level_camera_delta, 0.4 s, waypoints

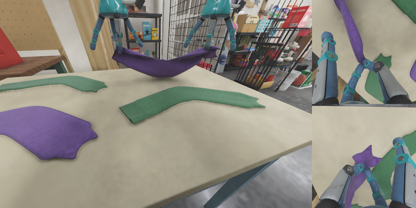R 182 39 418, 0 100 1, -46 1 -89, 0, tips 0 -6 124, 76 0 122, 0 8 124, -76 0 122. L -126 38 407, 0 100 0, 49 0 -87, 0, tips 0 5 124, 81 0 120, 0 -8 124, -81 0 120. Base. Head 0 34. Camera 282, 0 57 82, 100 0 0

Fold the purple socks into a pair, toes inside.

R435485431500513501501t500516490i499500501m500477485r501500501 L439486462499512500500t500484490i504500497m500523486r501500501
